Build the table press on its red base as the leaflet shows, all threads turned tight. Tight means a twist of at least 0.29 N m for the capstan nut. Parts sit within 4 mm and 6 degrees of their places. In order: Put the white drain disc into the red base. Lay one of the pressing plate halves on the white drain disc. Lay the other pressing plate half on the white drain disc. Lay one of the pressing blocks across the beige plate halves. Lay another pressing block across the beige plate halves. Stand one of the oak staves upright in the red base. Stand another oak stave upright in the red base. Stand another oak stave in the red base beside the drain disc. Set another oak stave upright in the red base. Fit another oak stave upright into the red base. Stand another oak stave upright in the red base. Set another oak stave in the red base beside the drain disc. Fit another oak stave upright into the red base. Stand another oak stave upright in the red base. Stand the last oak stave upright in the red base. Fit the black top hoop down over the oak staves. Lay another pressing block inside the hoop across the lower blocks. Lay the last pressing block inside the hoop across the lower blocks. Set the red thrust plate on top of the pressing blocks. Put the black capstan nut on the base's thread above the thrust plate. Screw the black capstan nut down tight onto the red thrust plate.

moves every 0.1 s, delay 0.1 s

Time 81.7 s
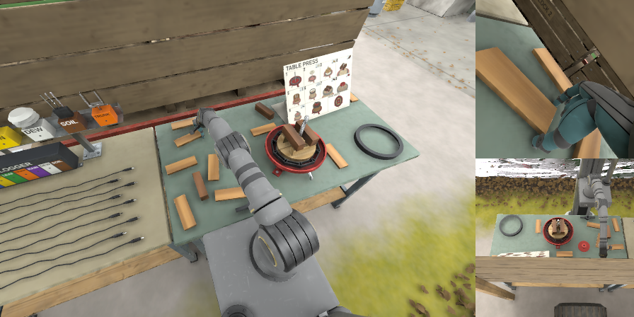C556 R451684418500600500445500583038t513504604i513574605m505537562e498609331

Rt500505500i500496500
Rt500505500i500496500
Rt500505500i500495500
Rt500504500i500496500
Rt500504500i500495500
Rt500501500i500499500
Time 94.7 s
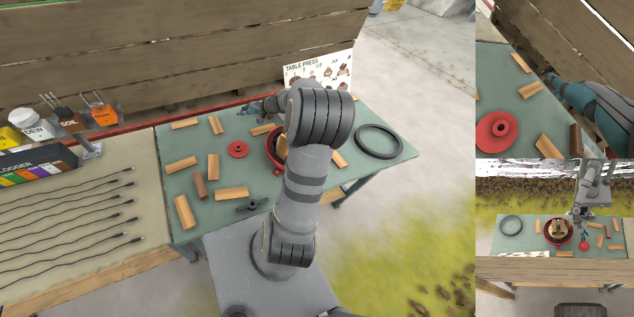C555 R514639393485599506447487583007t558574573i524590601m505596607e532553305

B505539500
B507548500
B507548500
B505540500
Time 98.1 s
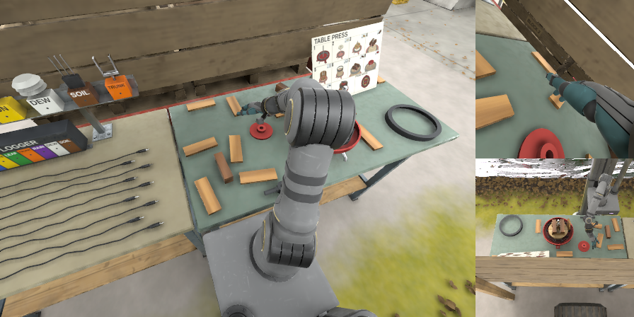C555 R514639393485599506447487583007t558574573i524590601m505596607e532553305

R458504532500505507500
R452506536501506508500
R448507538501506509500
R447508539501507510500
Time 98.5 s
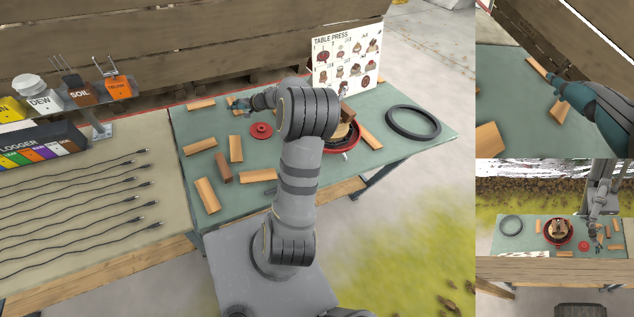C555 R501640402478597507452483586007t558574573i524590601m505596607e529558312

R447509539501507510500
R447511539502507509500
R448512539502507509500
R448513539502507509500
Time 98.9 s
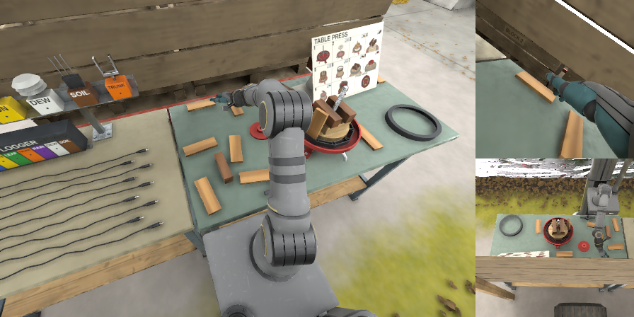C555 R481643416468594510462478590007t558574573i524590601m505596607e523568322

R449515539502508510500
R450517537503508509500
R457517531503507508500
R467515524502505506500
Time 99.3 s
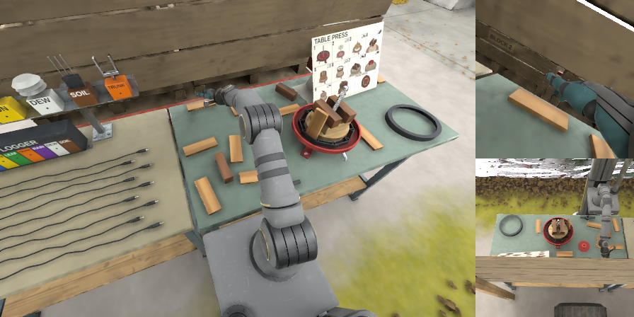C556 R462649430458590514473473592007t558574573i524590601m505596607e513584331

R481509515502503504500
R491504507
hold
hold
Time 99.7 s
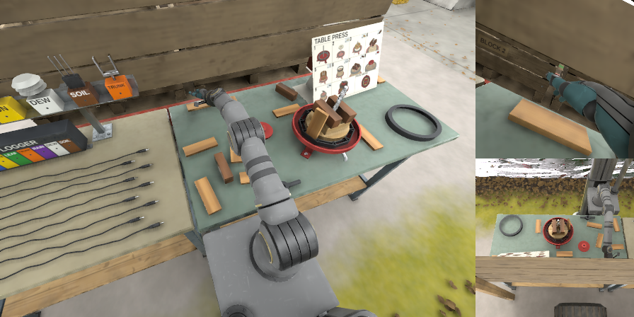C556 R453653436454587518479470593007t558574573i524590601m505596607e506597334

hold
R501506500
R501513500
R501518499
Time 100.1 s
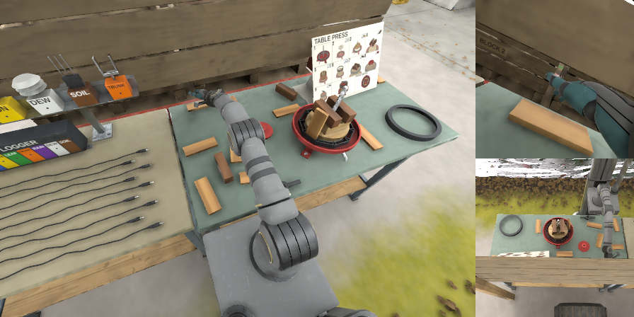C555 R453654436454587519479469593007t558574573i524590601m505596607e507597334

R502519497499500500500
R505512492498499500500
R507506485496498499500
R509499479495498498500
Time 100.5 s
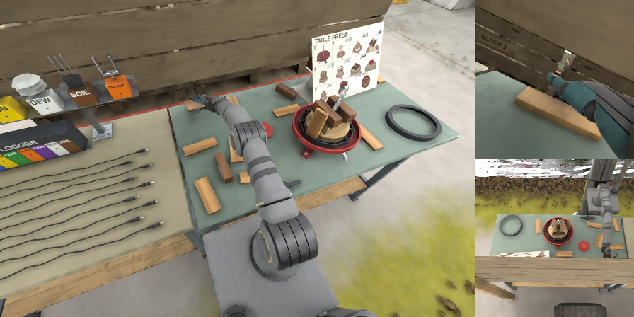C556 R454660434454587517478471593007t558574573i524590601m505596607e508600335

R510497476494498498500
R511496475494497498500e506471492
R511496475494497498500
R511496475494497498500
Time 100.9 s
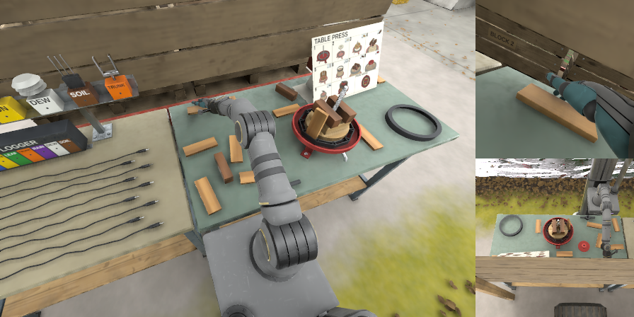C556 R457659426456589509475478594007t558574573i524590601m505596607e512589333

R511496476494497498500
R510492479494497498500
R508487484495498498500
R504479492
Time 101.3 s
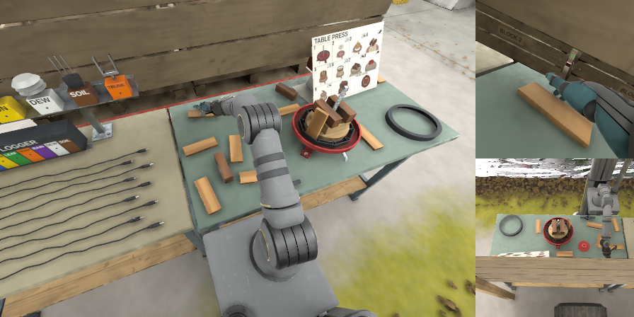C556 R461657417458591502471485595007t558574573i524590601m505596607e513581330

R501476498
R500482501
R499491501
hold
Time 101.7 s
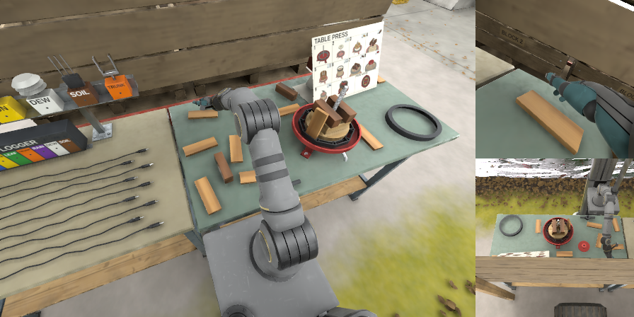C555 R462650416459591500471487595007t558574573i524590601m505596607e512576326

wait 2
Rt501498501i499500500m500499500
Rt504482512i496500501m499483501
Rt495454527i492500502m499456491
Rt469430530i492499502m500447470
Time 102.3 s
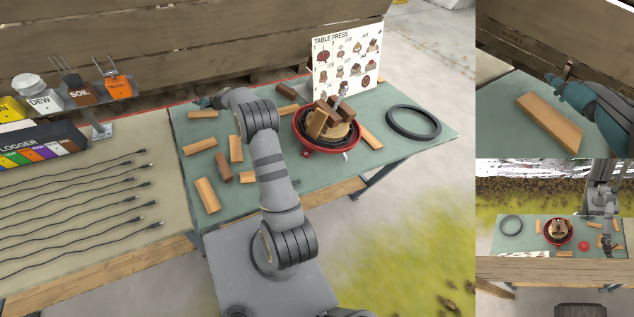C555 R461650416459591500471487595008t559570576i523590601m504592608e511576326

Rt457434520i493498502m502459457
Rt462456507i495498501m501482468
Rt479477498m501495485
Rt492490497m500498494
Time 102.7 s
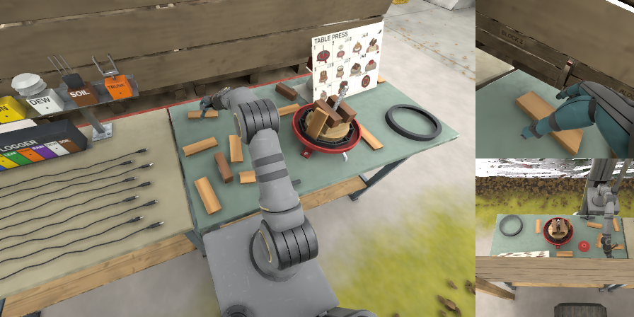C555 R461650416459591500471487595051t525499606i514590604m505537570e511576326

Rt493495498m500500495
R504499492499499499500t495507500i500495501
R510498478498497497500t496509501i500490501
R516497462497495495500t499509501i500488501
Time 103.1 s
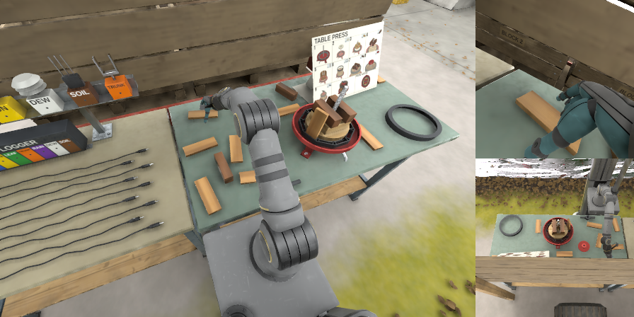C556 R462650416459591499470487595058t514491604i513587604m505537563e512575326

R521496451496494494500t500507501i500491500
R523495445496493494500t500506500i500497499
R524493443496493493500t500505500i500497500
R522493448496493493500t500517500i501484500m500500498
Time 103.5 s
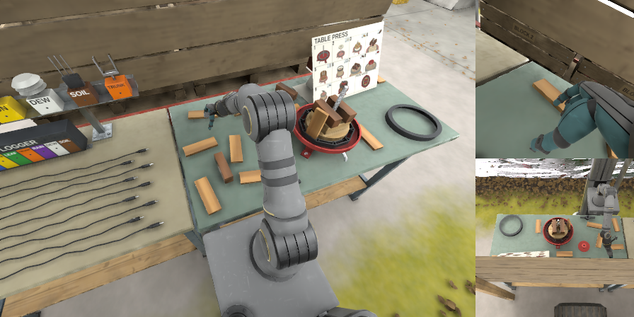C555 R469649400465594494463493593041t513502605i513575605m505537562e517564318

R519493456496494494500t500503500i500496500m501500500
R513495470497496496500t500498500i500503500m500500501
R507497484m500500501
hold
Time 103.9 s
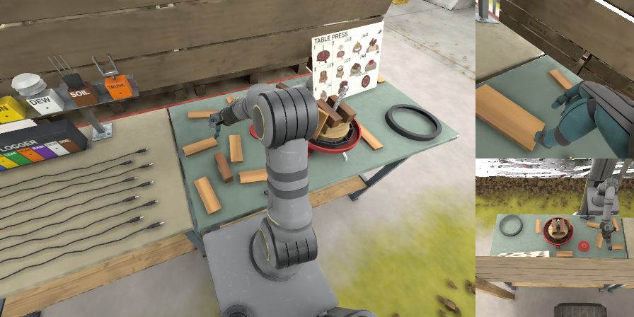C555 R476646383473595488456499590031t513509605i513569606m505537562e520555307

R501500500
hold
hold
R500508501
R500517501
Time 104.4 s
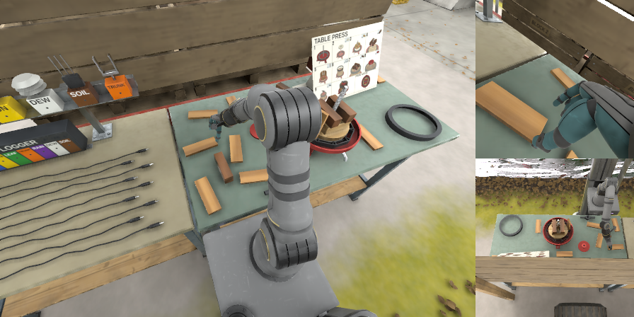C555 R476646382474596487456500590038t513504605i513574606m505537562e520554306

R500524500
R500524500
R500520500e499508512
R500514500
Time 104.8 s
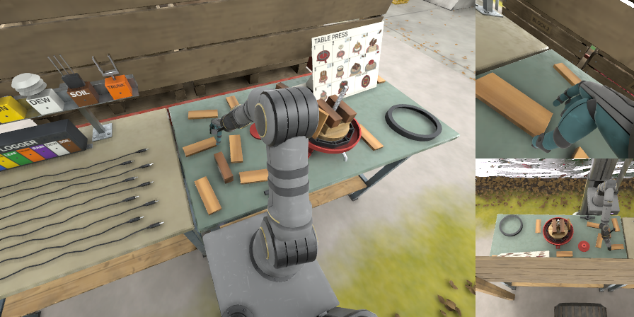C555 R476653382474596487456500590038t513504605i513574606m505537562e521557310

R500508500
hold
hold
hold
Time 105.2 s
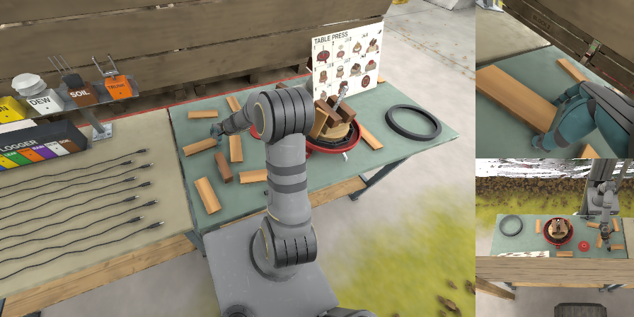C555 R476658382474596487456500590038t513504605i513574606m505537562e521559313

Rt500502500i500498500
Rt500504500i500496500
hold
Rt500503500i500496500
Rt500503500i500496500
Rt500503500i500496500
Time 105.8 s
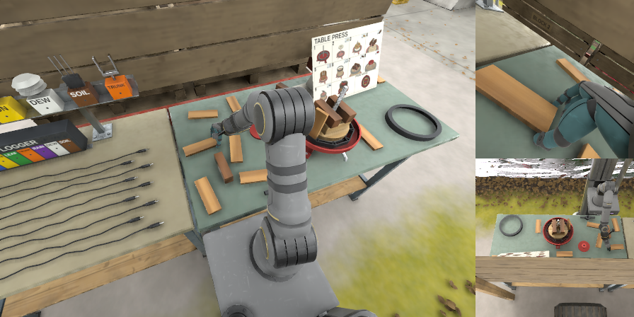C555 R476657382474596487456500590032t513508605i513569606m505537562e521559313

Rt500503500i500495500
Rt500499500i500499500
Rt500504500i500496500m500500499
Rt500507499i500494499m500500497
R500498500
R499487500500500499500t500508499i500493499m500500497
R497473499501500497500m500500497
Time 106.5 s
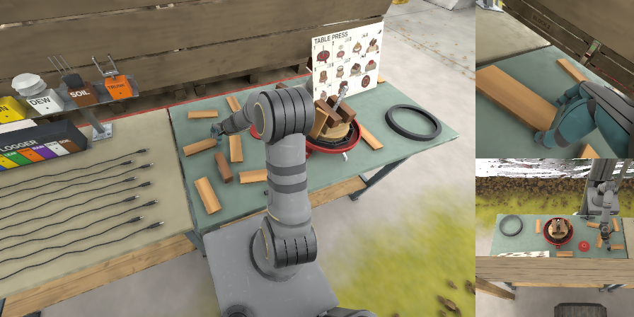C555 R476657382474596487456500590029t513510604i513566605m505537560e520559312

R493456497503500494500i501492499
R490444495504500491500m500500497
R489437495505500489500
R489436495505500489500
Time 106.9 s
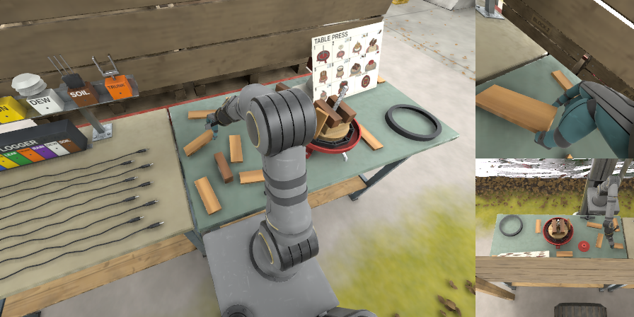C555 R474641380482598491456500590029t513510604i513566605m505537556e517553303

R491445496504500490500m500501498
R493457497504501492500
R497475499
R499488500
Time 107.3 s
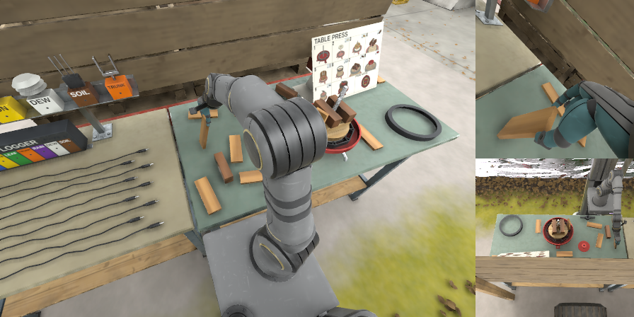C555 R471622379493600496456500590029t513510604i513566605m505538554e516549291

hold
hold
hold
R516497502500501498500t501509499i501491499
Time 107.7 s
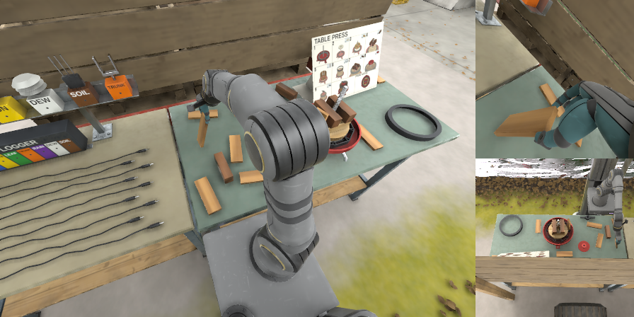C555 R470620379494600497456500590029t513510604i513566605m505538554e516549290

R533493504500503496500t501512499i501489499
R549489507501505494500m500500499
R556487508501507493500
R560485509501507493500
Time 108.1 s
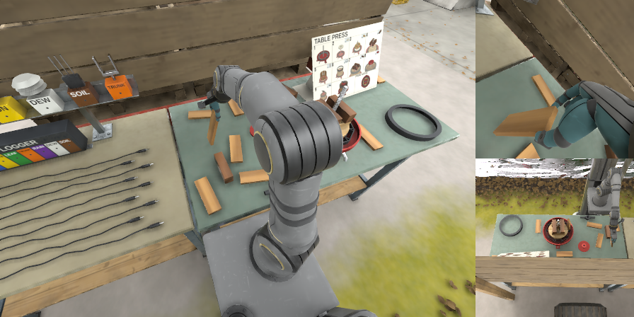C555 R483618381499600498460501592029t513510604i513566605m505538554e519548288

R561484509501507493500
R560484509500507492500
R560484509500508492500
R560484509500508492500
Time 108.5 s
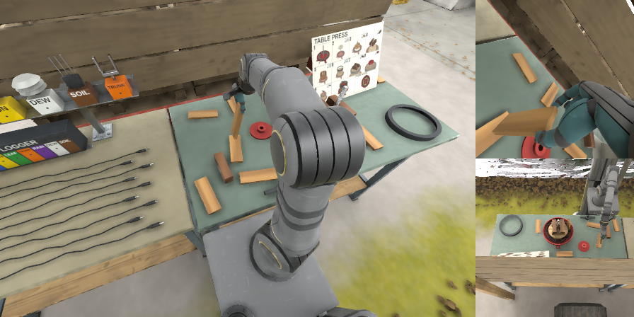C555 R505612384508600499469504595029t513510604i513566605m505538553e524547286

R560484509500507492500
R560484509500507492500
R560484509500507492500
R560484509500507493500
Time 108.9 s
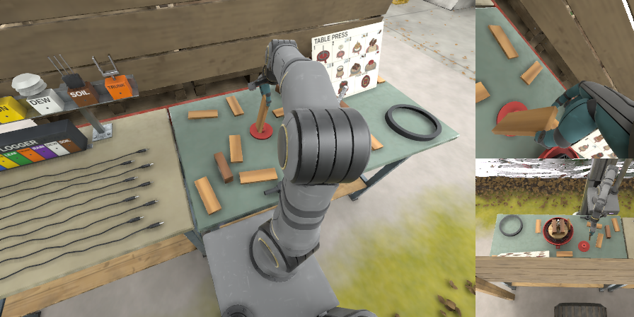C555 R527606387517598498478506597029t513510604i513566605m505538553e526547286

R560485509500507493500
R559485509499507493500
R557487509499507493500
R550495508498506495500
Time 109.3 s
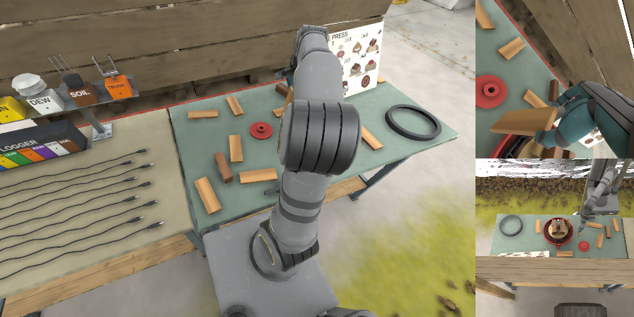C555 R550601391525597495488508599029t513510604i513566605m505538553e526548290

R541503506498504497500
R529508505
R519509503499501500500
R510507502
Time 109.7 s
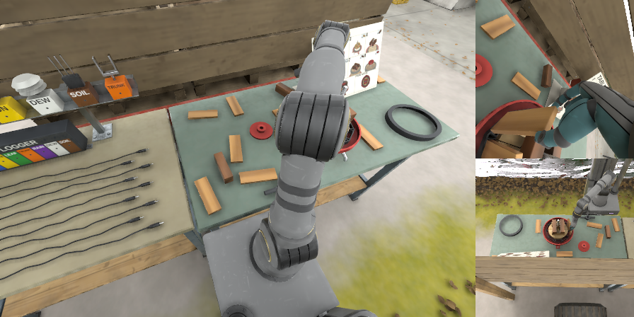C555 R564601393528596492493511599029t513510604i513566605m505538553e527550298

hold
hold
hold
R500505500500500495500
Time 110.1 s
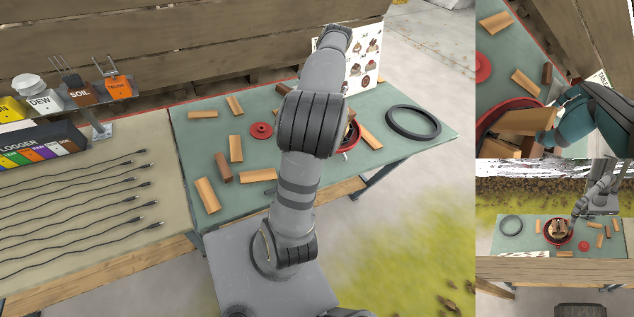C555 R566603393528596491493511599029t513510604i513566605m505538553e527551299

R501510499501500491500
R501512499501500492500
R500509500
R501505501499501504500
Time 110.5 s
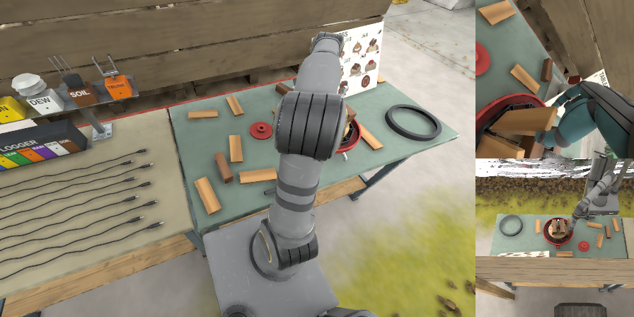C555 R566606393536593492494511599029t513510604i513566605m505538553e526550298

R500502501499501509500
R501499502500501512500
R501499502502501512500
R502501497505501509500
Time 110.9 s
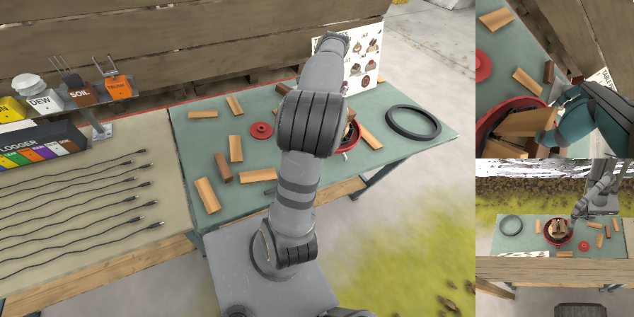C555 R566607393526596491494510599029t513510604i513566605m505538553e527551300

R502503491508501505500
R501505488508500501500
R500506489507500498500
R499508493504500495500
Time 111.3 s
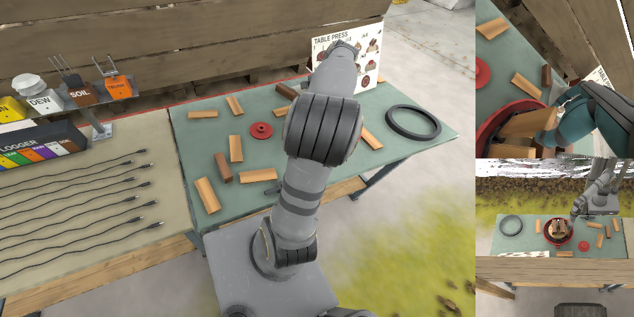C555 R566608390520598500495501600029t513510604i513566605m505538553e529549295

R499508497502500492500
R499507499500500490500
R498506500500500491500
R498503501500500494500
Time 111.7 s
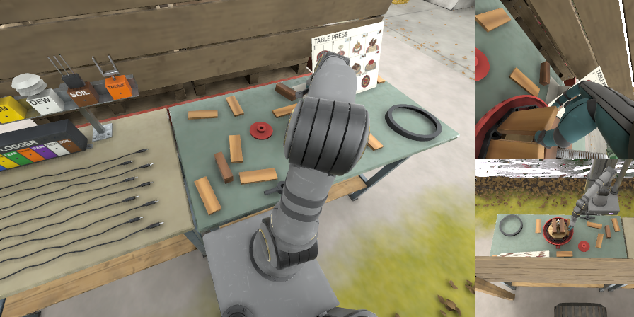C555 R566611389530595503495499600029t513511604i513566605m505538553e529548291

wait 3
Rt499508499i501491499
R500500500t500503500i500497500
Rt500499500i500501500
Rt500499500i500501500
Rt500498500i500502500
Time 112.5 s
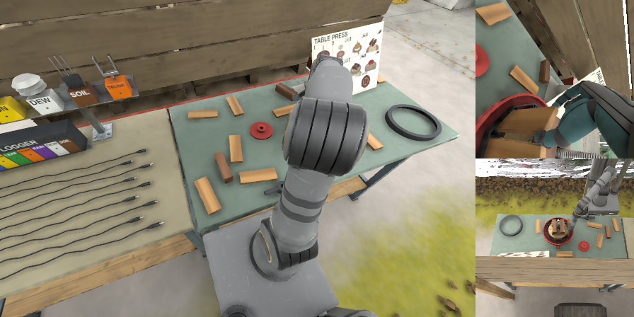C555 R566612389533594503494499600031t513509604i513568606m505538553e528548291

Rt500497500i500502500
Rt500496500i500503500
Rt500497500
R500498500
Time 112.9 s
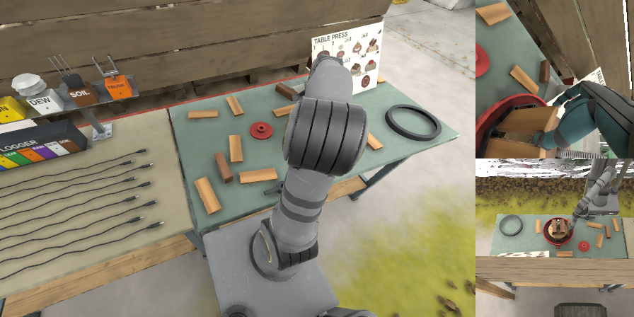C555 R566612389533594503494499600035t513506604i512570606m505538553e528548291

R500490501
R498483504500499499500
R492482514500497498500
R485488527500495497500t500501500m500499502
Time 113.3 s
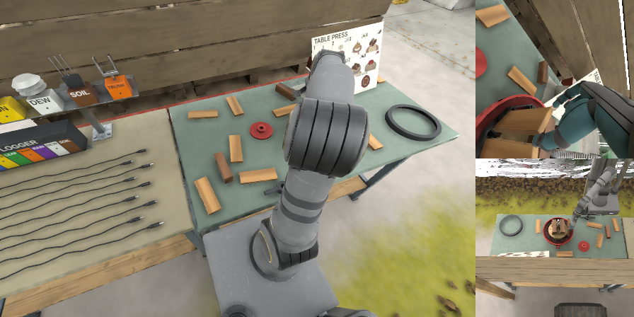C555 R566608390534594503494499600036t513506604i512571606m505538553e528547290

R478503539500493496500m500499505e486511532
R473519546500491494500m500500505
R473534546501490494500m500500505
R475543542501490494500t499501500m500500505
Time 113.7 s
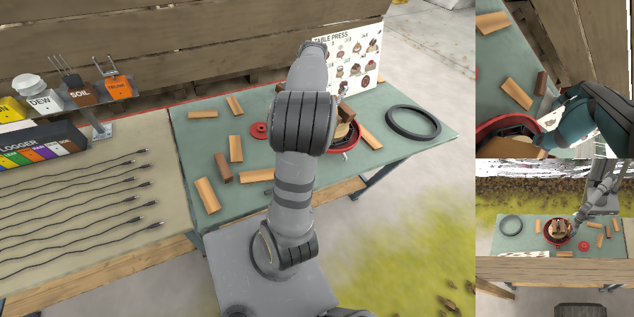C555 R558610404539592506484500599035t513506604i512571606m505537558e524551300

R479550537502490494500
R481554533502490494500
R483557529502490494500
R485557525502490494500
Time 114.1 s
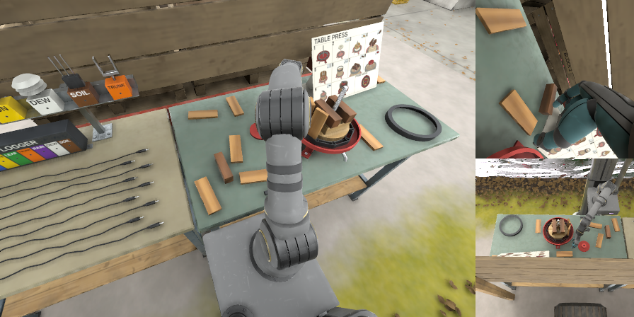C555 R550628418545589513472500596034t513507604i512571606m505537562e521559313

R488551520502491495500
R492540514502493496500
R495524508
hold
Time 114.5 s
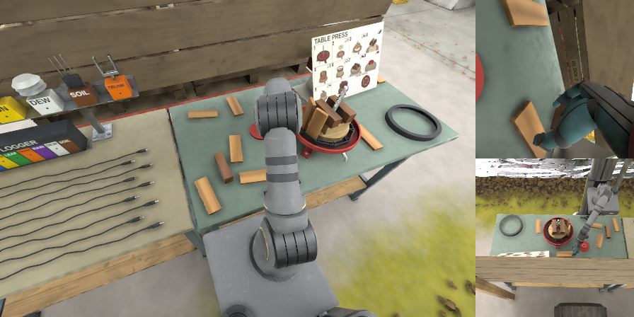C556 R546645424548585519463501593034t513507604i513571606m505537562e522568323

R500501501500499500500
hold
hold
R500500500
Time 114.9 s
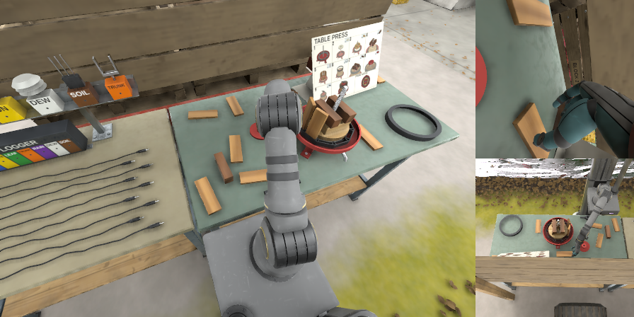C555 R545647425548585520461501592034t513507604i513571606m505537562e522570324

hold
R500504500t500497500i500503500
R500512499
R500519499
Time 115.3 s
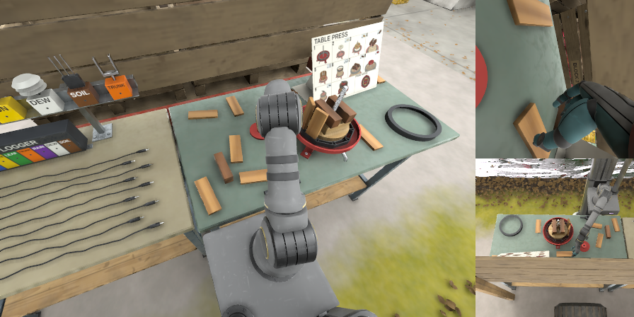C555 R545648425548585520461500592036t512506605i512573606m505537562e522570324

R501523500501500500500
R501521500
R501518500
R500511500
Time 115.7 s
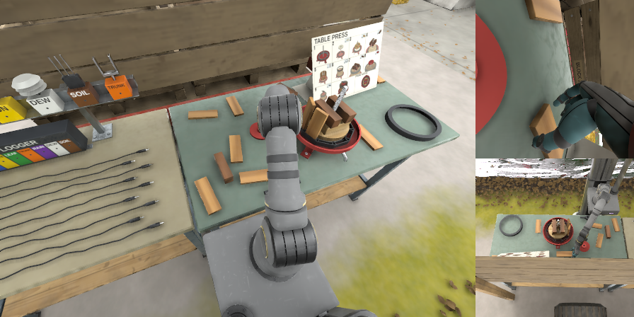C556 R545655425548585520461500592038t512504604i512574606m505537562e523573326

hold
hold
R500500500
hold
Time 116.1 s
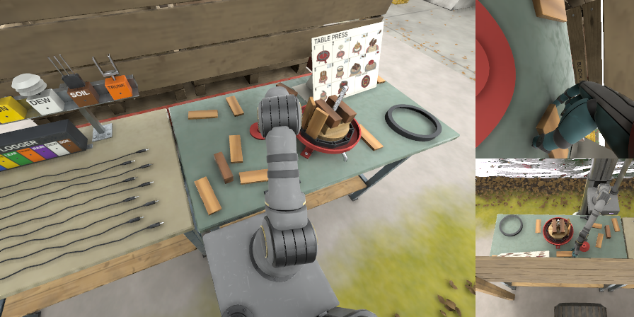C555 R545658425548585520461500592038t512504604i512574606m505537562e523574327

hold
hold
Rt500504500i500497500
Rt500505500i500496500
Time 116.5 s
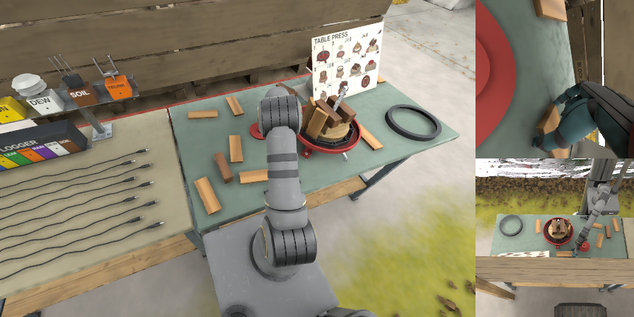C555 R545658425548585520461500592038t512504604i512574606m505537562e524574327

Ri500496500
Rt500504500i500496500
Rt500504500i500496500
Ri500496500
Rt500499500i500499500
